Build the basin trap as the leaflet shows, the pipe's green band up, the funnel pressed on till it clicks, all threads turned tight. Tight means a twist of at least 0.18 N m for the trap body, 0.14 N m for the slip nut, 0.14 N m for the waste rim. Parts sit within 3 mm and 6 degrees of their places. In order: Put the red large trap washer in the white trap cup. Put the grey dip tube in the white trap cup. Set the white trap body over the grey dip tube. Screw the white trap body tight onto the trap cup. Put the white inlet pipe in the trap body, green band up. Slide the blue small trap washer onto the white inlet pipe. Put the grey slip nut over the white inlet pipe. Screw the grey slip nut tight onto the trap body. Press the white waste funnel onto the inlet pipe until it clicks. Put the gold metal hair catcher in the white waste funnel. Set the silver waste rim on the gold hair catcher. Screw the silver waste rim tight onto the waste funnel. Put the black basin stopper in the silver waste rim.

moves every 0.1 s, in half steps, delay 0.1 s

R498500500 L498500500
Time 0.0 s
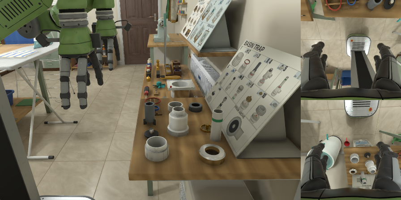C523 R457544372500600500502500600126t518426647i518574647m482574647r482426647e386510360 L458544446500600500498500400126t518574647i518426647m482426647r482574647e387510459

R498494500 L498494500
R498480500e500482500 L498480500e500482500
R498464500e500466500 L498464500e500466500
R498450500e500458500 L498450500e500458500
R498450500e500456500 L498450500e500456500
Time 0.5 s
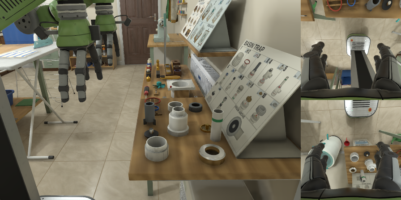C523 R457540372500600500502500600126t518426647i518574647m482574647r482426647e386506360 L458540446500600500498500400126t518574647i518426647m482426647r482574647e387506459

R498452500e500456500 L498452500e500456500
R498454500e500456500 L498454500e500456500
R498464500e500460500 L500464500e500460500
R498480500e500476500 L500480500e500476500
hold
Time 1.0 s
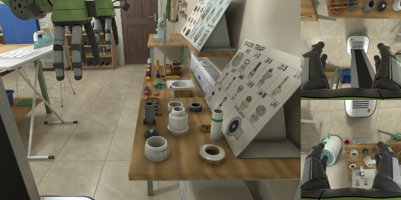C523 R457528372500600500502500600126t518426647i518574647m482574647r482426647e386494360 L458528446500600500498500400126t518574647i518426647m482426647r482574647e387494459

R500498500 L498498500
hold
hold
hold
B502496501
B507488504
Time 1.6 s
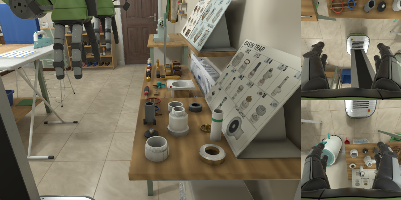C523 R457528372500600500502500600126t518426647i518574647m482574647r482426647e386493360 L458528446500600500498500400126t518574647i518426647m482426647r482574647e387493459

B514476507
B521466511
B527457513
B531450515
B533445517
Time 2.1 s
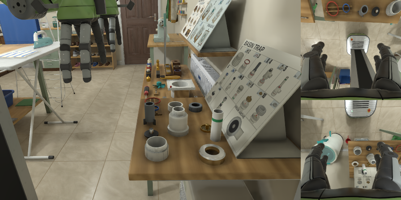C523 R464527364501600499499501600126t518426647i518574647m482574647r482426647e396493347 L463528438501600499501499400126t518574647i518426647m482426647r482574647e394493446

B534444518
B533447517
B531451515
B527456513
B522464511
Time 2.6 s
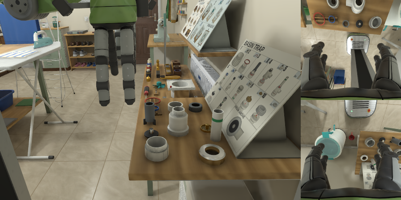C523 R487528338500600500492500600126t518426647i518574647m482574647r482426647e417493320 L481528412500600500507500400126t518574647i518426647m482426647r482574647e409493419

B516474509
B509485505
hold
hold
hold
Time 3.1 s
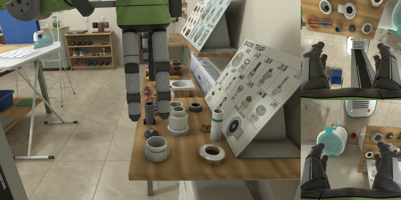C523 R496528328500600500490500599126t518426647i518574647m482574647r482426647e427493309 L488528403500600500510500401126t518574647i518426647m482426647r482574647e416493408

hold
hold
hold
hold
hold
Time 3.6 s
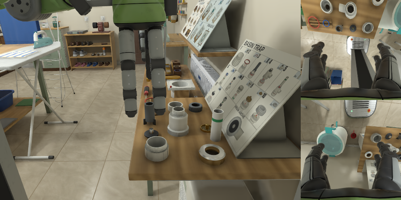C523 R495528330500600500490500599126t518426647i518574647m482574647r482426647e427493310 L488528404500600500510500401126t518574647i518426647m482426647r482574647e416493408

hold
hold
R499512492500504500500 L503508514500498500500t500495500i500505500m500505500r500495500
R504526478500508500500 L512522525500492500500t500489500i500511500m500511500r500489500
R507522466500514500500 L523538542500476500500t500489500i500512500m500512500r500488500
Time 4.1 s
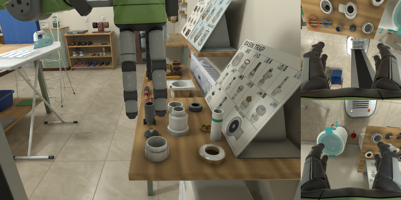C523 R496529329500600500491500600126t518426647i518574647m482574647r482426647e427494310 L488528405500600500511500401126t518572647i518428647m482428647r482572647e416493408

R507508460500516500500 L531550559500458500500t500491500i500511500m500511500r500489500e524536500
R505500464500514500500 L536562571500446500500t500494500i500511500m500511500r500489500
R502498474500510500500 L535566579502440498500t500495500i500511500m500511500r500489500e530530506
R499498488498506500500 L531568585502438498500t500494500i500511500m500511500r500489500
R498500496 L525570584500438498500t500493500i500504500m500504500r500496500
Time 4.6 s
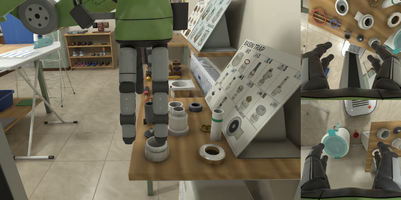C523 R498531320500600501503499600126t518426647i518574647m482574647r482426647e426496310 L496542421499600499547500412095t518558647i518447647m482447647r482553647e423502409

L517570588502438498500t500492500i500504500m500504500r500496500
L511568587502438498500t500492500i500503500m500503500r500497500
L503570587502438498500t500495500i500514499m500514499r500486499
L495570588502438498500t500502500i500501500m500501500r500499500
L486568589502440498500t500499500i500498500m500498500r500502500
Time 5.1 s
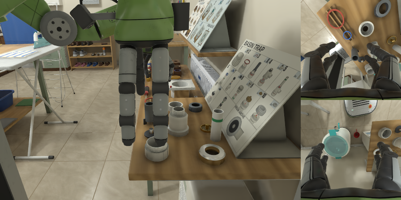C523 R498532320500600500504500600126t518426647i518574647m482574647r482426647e426496310 L500561444499600499587500450074t518546647i518457647m482457647r482543647e431511414

L485568587502440498500
L486568575504442498500
L489568557504450498500
L493554534502466498500
L495538512502484498500
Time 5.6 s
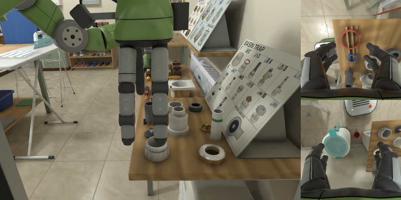C523 R498532320500600500504500600126t518426647i518574647m482574647r482426647e426496310 L497580464500600499600500500074t518545647i518455647m482455647r482545647e434517420

L498518502502494498500
hold
L498498498
hold
hold
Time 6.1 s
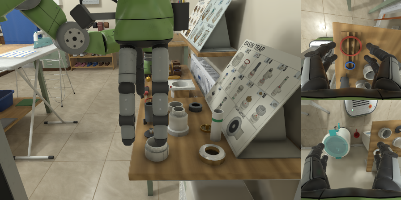C523 R498532320500600500504500600126t518426647i518574647m482574647r482426647e426496310 L496585466500600500600500508074t518545647i518455647m482455647r482545647e434518421

hold
hold
hold
R496498498 L496498498
hold
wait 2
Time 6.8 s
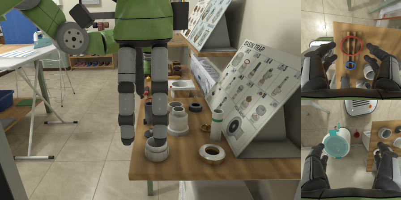C523 R497531320500600500504500600126t518426647i518574647m482574647r482426647e426496310 L496585466500600500600500508074t518545647i518455647m482455647r482545647e434518420

L500508500
L500518498
L498526498
L496528500t500498500i500503500m500503500r500497500
L498522500t500495500i500505500m500505500r500495500
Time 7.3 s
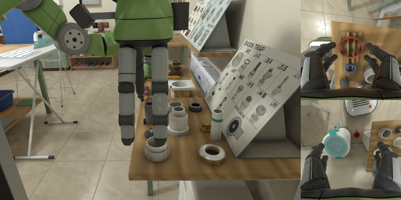C523 R498531320500600500504500600126t518426647i518574647m482574647r482426647e426496310 L496589466500600500600500508074t518545647i518455647m482455647r482545647e434519421

L498516500
L498508498t500495500i500505500m500505500r500495500
Lt500499500i500502500m500502500r500498500
Lt500491498i500514498m500514498r500486498
Lt500498500i500502500m500502500r500498500
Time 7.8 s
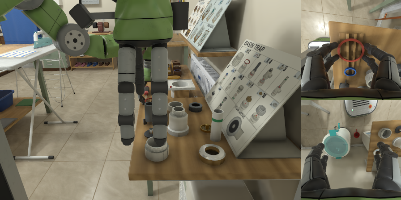C523 R497531320500600500504500600126t518426647i518574647m482574647r482426647e426496310 L496592466500600500600500508062t518539647i518461647m482461647r482539647e434520421

Lt500494499i500508499m500508499r500492499
Lt500489498i500516497m500516497r500483497
L498496500t500491499i500514498m500513498r500486498
L498484500t500494500i500509499m500508499r500491499
L498468500500496500500t500497499i500506499m500505499r500494499
L498444498500484502500t500498500i500504500m500503500r500496500
L499422492500472502500t499499500i500503500m500502500r500497500
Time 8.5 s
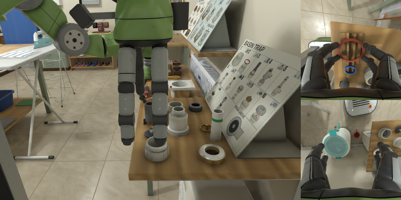C523 R498531320500600500504500600126t518426647i518574647m482574647r482426647e426496310 L496589466500600500600500509058t519537647i518463646m482464646r482537646e434519420

L500420474500464504500i500502500m500501500r500498500
L502428454500462504500t500499500i500501500m500501500r500499500
L502450426500462504500m500501500
L502472406500460504500i500503500m500502500r500497500
L503490396499458506500t500497499i500504499m500504499r500496499
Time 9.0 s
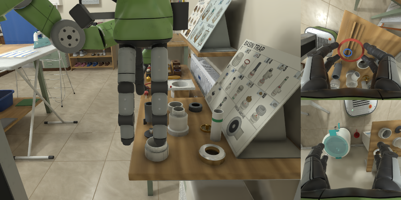C523 R497531320500600500504500600126t518426647i518574647m482574647r482426647e426496310 L497572457499600500592501538060t519538647i518462647m482463647r482538647e432517417

L505498392500456504500i500505499r500495499
L503502390500456504500
L503502392502458504500i500503500m500503500r500497500
L503502390502458504500t499498500
L503500390500456504500
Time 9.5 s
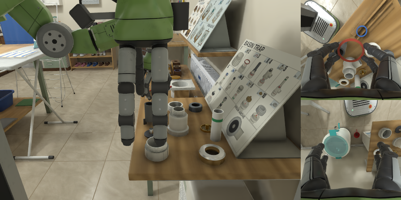C523 R498531320500600500504500600126t518426647i518574647m482574647r482426647e426496310 L499571429495600501571503571059t519538646i518463646m482463646r482537646e428519411

L503502390500456504500
L503502392502456502500t500497500i500505500m500504500r500495500
L503502390502456502500
L503500390502458502500
L503502394502458504500t500498500i500504500m500503500r500497500
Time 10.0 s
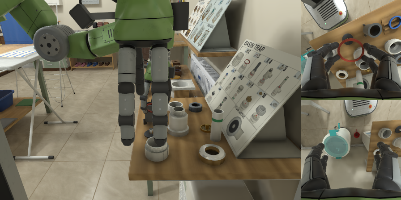C523 R498531320500600500504500600126t518426647i518574647m482574647r482426647e426496310 L500571403492600501541502591059t518538646i518463647m482463647r482537647e430520407

L502508402502460504500t500499500i500503500m500502500
L503522422500464502500i500502500m500501500r500498500
L501536446500472500500r500499500
L499540470500482500500t500499500
L499532488500490500500i500503499m500502499r500498499
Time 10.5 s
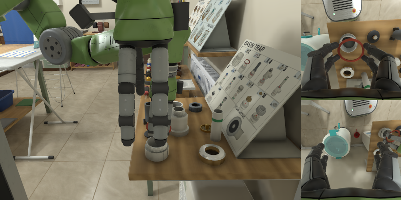C523 R498531319500600500504500600126t518426647i518574647m482574647r482426647e426496310 L502576378489599501505500600060t518538647i518462647m482463647r482537647e436522402

L498518498t500498500m500503499r500497499
Li500504499r500496499
Lt500497500m500504500r500495500
Li500504500
Lm500503500r500496500
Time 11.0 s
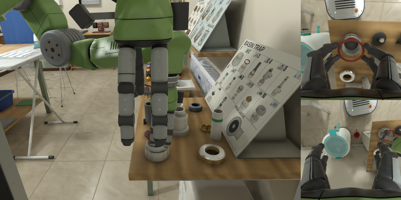C523 R497531320500600500504500600126t518426647i518574647m482574647r482426647e426496310 L502580377488599500501500600059t519538647i518463646m482463646r482537646e437522402

Lt500499500i500503500m500502500r500497500
Li500502500m500501500r500498500
Li500501500r500499500
Lt500500499m500501500
hold
Lt500498500i500503500m500502500r500497500
Lt500495500i500508499m500507499r500493499
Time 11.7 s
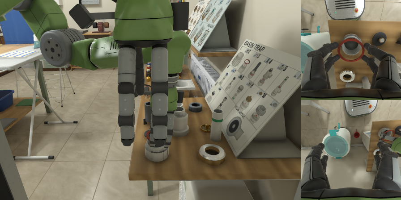C523 R498531320500600500504500600126t518426647i518574647m482574647r482426647e426496310 L502580376489599500501500600060t519538646i518462647m482463647r482538647e437522402

Lt500493499i500510498m500510498r500490498
L496506502t499495499i500508499m500508499r500492498
L492514503t499497499i500505499m500504499r500495499
L492516503t499498500i500503500m500502500r500497500
L494514501500500498500t500499500i500502500m500501500r500498500
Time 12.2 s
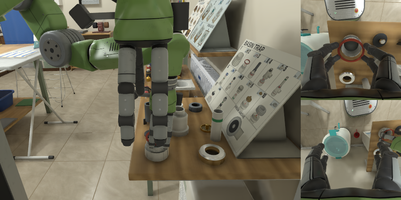C523 R498531320500600500504500600126t518426647i518574647m482574647r482426647e426496310 L501582377488599500501500600058t518538646i518463646m482464646r482537646e436523402

L492510501
L488504501t500498500i500503500m500503500r500496500
L490504501501500494500t500497500i500505500m500504500r500495500
L492508501499500488500
L496512502499500484500
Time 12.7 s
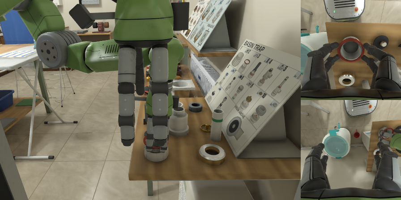C523 R498531320500600500504500600126t518426647i518574647m482574647r482426647e426496310 L500585377492600501501500600059t519538647i518463647m482463646r482537647e433524403

L498514500499500484500t500498500i500503500m500503500r500497500
L498514500499500490500t500499500i500502500m500502500r500498500
L500510500m500501500
L498504500500500498500t499500500i500501500r500499500
hold
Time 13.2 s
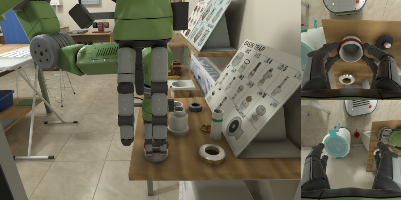C523 R497531320500600500504500600126t518426647i518574647m482574647r482426647e426496310 L500588377501600500501500600060t519538647i518462647m482463647r482537647e428525404

Li501502499r500498499
L498500502t500496499i500505499m500505499r500495499
Lm500504499
Lt500499500i500501500m500501500r500499500
Lt500501500i500499500m500499500r500501500
Lt500502500i500498500m500498500r500502500
Lt500503500i500497500m500497500r500503500
L498498500t500503500i500497500m500497500r500503500
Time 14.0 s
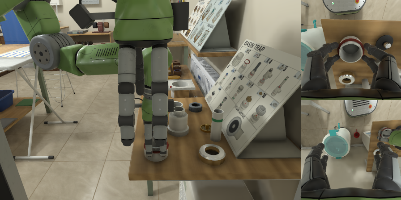C523 R498531320500600500504500600126t518426647i518574647m482574647r482426647e426496310 L500588377501600500501500600061t518539646i518462647m482462647r482538646e427525404

Lt500505500i500494500m500494500r500505500
Li500496500
Lt500502500i500497500
hold
hold
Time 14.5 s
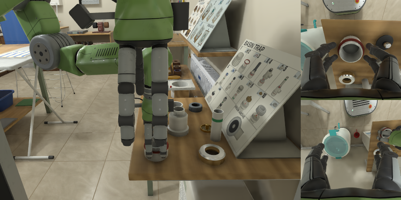C523 R498531320500600500504500600126t518426647i518574647m482574647r482426647e426496310 L500588377501600500501500600073t518544646i518456647m482456646r482544646e427525404

hold
L498496500
L498484502
L497468508t500497500i500503500m500503500r500497500
L496452526500498500500t500491500i500508500m500509500r500491500
L494442548t500488500i500512500m500512500r500488500
L492448576t500488500i500512500m500512500r500488500
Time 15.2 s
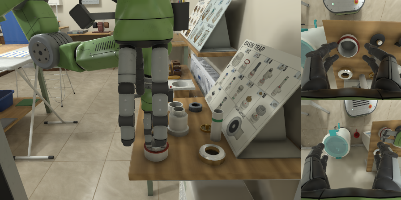C523 R498531320500600500504500600126t518426647i518574647m482574647r482426647e426496310 L499580380501600500500500600062t518538647i518461647m482461646r482539646e426525405

L490458597500498502500t500489500i500512500m500512500r500489500
L489464607t500492499i500512498m500512498r500488498
L489464607t500499500i500501500m500501500r500499500
L487466605502498500500t500498500i500503500m500503500r500497500
L488470597t500487496i500517495m500517495r500483495
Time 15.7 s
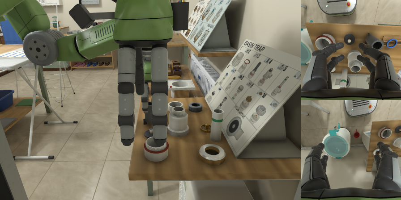C523 R497531320500600500504500600126t518426647i518574647m482574647r482426647e426496310 L497570403501600499499501600035t518526646i518475646m482475646r482524646e421523408

L491484582t500499500i500501500m500501500r500500501
L493500560502498502500t500504501
L495518536m500491503
L498524518i500496501
L499518506r500501500
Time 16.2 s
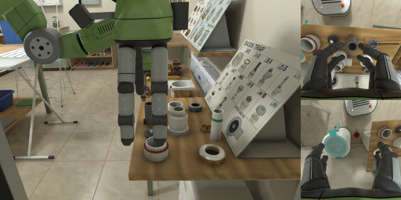C523 R497531320500600500504500600126t518426647i518574647m482574647r482426647e426496310 L494569422500600499498501600033t518525646i518476646m482476646r482525647e420522409

hold
hold
hold
L496510502
L498524502
L498534504
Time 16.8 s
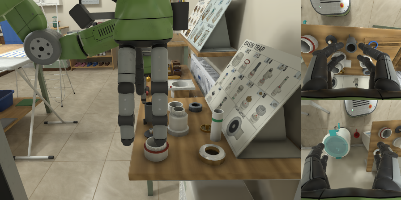C523 R497531320500600500504500600126t518426647i518574647m482574647r482426647e426496310 L494571422500600500498500600035t518525646i518475646m482475647r482525647e420523409

L498536504t500498500i500502500m500503500r500497500
L498530502t500492500i500508500m500509500r500491500
L498520500t500489500i500511500m500511500r500489500
L498510498t500496499i500506498m500507498r500493498
Lt500486495i500521492m500522491r500478491
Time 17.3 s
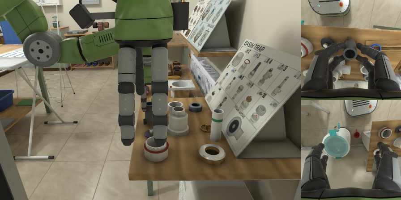C523 R498531320500600500504500600126t518426647i518574647m482574647r482426647e426496310 L494579423500600499498501600025t518520646i518479647m482480647r482520647e419524409

Lt500476488i500534481m500535480r500465480
Lt500470483i500540474m500541473r500459473
Li500538475m500538474
Lt499474485i500537476m500537475r500462475
Lt498479488i500536477m500536476r500463476
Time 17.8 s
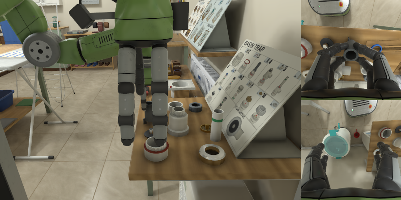C523 R498531320500600500504500600126t518426647i518574647m482574647r482426647e426496310 L494580423500600500498500600006t520510643i518487644m482488645r482513645e419524409

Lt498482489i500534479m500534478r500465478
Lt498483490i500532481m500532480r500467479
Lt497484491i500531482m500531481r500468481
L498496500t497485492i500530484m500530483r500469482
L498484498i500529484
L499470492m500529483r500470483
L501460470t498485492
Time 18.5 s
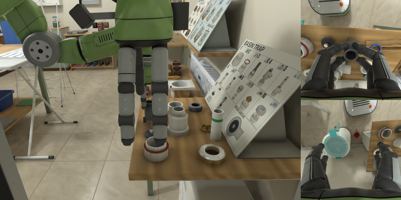C523 R498531320500600500504500600126t518426647i518574647m482574647r482426647e426496310 L494578423500600500498500600006t521509643i518487644m482488645r482513645e419524409

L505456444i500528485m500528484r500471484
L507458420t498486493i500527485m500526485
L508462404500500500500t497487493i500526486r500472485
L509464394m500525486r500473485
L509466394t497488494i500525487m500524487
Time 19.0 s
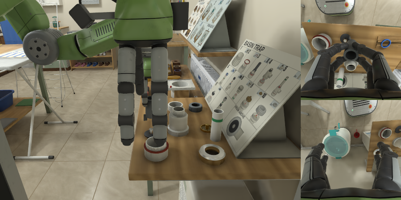C523 R497531320500600500504500600126t518426647i518574647m482574647r482426647e426496310 L497568404500600501497499600006t521509643i518487644m482489644r482513645e421523408

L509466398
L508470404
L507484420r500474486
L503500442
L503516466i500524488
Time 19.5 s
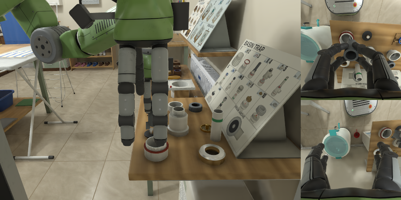C523 R498531320500600500504500600126t518426647i518574647m482574647r482426647e426496310 L500561380500600501497499600006t521509643i518487644m482489645r482513645e429521404

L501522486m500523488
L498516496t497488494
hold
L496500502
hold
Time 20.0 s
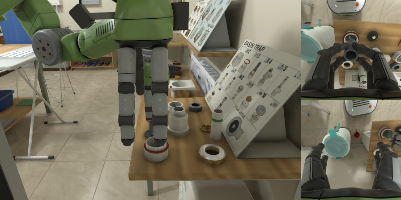C523 R498531320500600500504500600126t518426647i518574647m482574647r482426647e426496310 L500565377500600500498500600006t521509644i518487645m482489645r482513645e430522403

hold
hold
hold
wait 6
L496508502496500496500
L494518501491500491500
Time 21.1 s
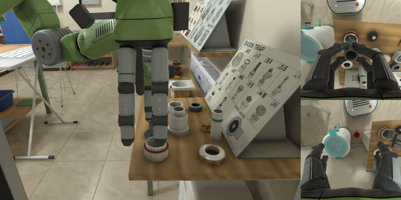C523 R498531320500600500504500600126t518426647i518574647m482574647r482426647e426496310 L500565377501600500498500600006t521509644i518487645m482489645r482513645e430522403

L494522501
L496520500
L498526500
L498534500
L498536500
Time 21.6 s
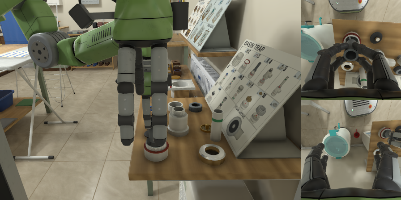C523 R497531320500600500504500600126t518426647i518574647m482574647r482426647e426496310 L499572377504600496498504600006t521509644i518487645m482489645r482513645e426524405

L498534502
L498526502
L498516502
L498506500
hold
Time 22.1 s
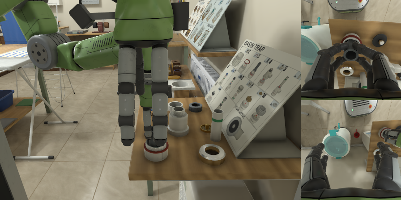C523 R498531320500600500504500600126t518426647i518574647m482574647r482426647e426496310 L499579377504600496498504600006t521509644i518487645m482489645r482513645e425525405

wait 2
Lt499491495i500521490m500520490r500478489
Lt499499499i500510496m500508496r500490495
Lt499509502i500496501m500494501r500504500
Lt498512503i500491502m500489502r500509501
Lt498512503i500489502m500488502r500509501
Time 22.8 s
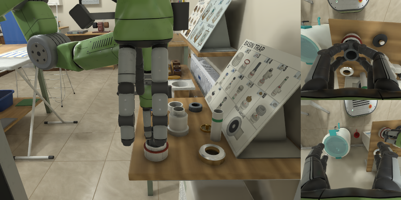C523 R498531320500600500504500600126t518426647i518574647m482574647r482426647e426496310 L499579377504600496498504600009t521512644i518487645m482488645r482514645e425525406

Lt498507502i500491502m500489502r500508502
Lt499502501i500497501m500496501r500503501
Lt499499500m500500501
Lm500502500r500499500
hold
L498492502t500505500i500495500m500495500r500504500
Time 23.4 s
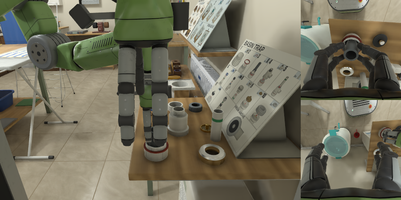C523 R498531320500600500504500600126t518426647i518574647m482574647r482426647e426496310 L499579377504600496498504600029t518522647i518477647m482477647r482523647e425525406

L498478502500498500500t500506500m500494500r500505500
L500456504500486500500
L503436508500466502500
L512430521500452502500
L525438540500448504500
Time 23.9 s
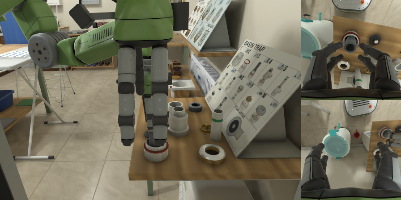C523 R498531320500600500504500600126t518426647i518574647m482574647r482426647e426496310 L500569378504600496481504598040t518528647i518472647m482472647r482527647e426524405

L537458559500444504500
L548480576502438504500
L555494585502436504500
L555502587502436504500
L548510576504442504500
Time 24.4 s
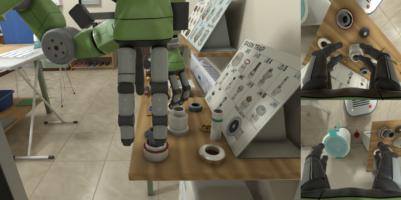C523 R498531320500600500504500600126t518426647i518574647m482574647r482426647e426496310 L512562397502600498433503574040t518528647i518472647m482472647r482527647e436522406

L535520559504450502500
L521526538502464500500
L508528519502480500500
L501522506
L500510500
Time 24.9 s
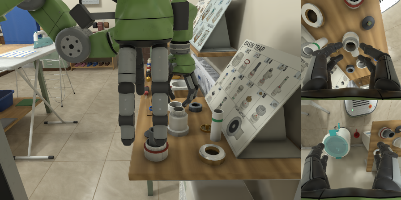C523 R498531320500600500504500600126t518426647i518574647m482574647r482426647e426496310 L519568408500600500412500548040t518528647i518472647m482472647r482528647e443522408

L498502500
hold
hold
L498508500
L498518500
L496526500
